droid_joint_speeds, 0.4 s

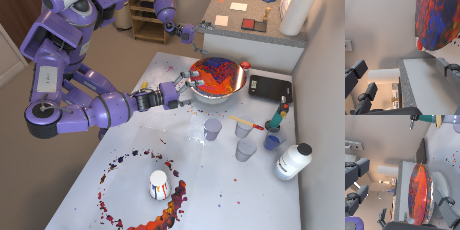R joints 80 84 -63 117 -47 -23 -139, 709 -115 929, 80 59 -5, -8 2 -100, 128. L joints 92 100 -89 126 -38 -51 53, 680 298 915, 99 -13 -7, -10 -19 -98, 128. Torso joints 292. Camera 807 -749 1542, -20 59 -78, 95 31 -1

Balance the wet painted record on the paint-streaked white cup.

[-0.05, -0.28, -0.16, -0.03, 0.18, -0.59, -0.20, 0.00, -0.06, -0.18, -0.21, -0.32, -0.67, -0.08, 0.36, 0.00, -0.001]
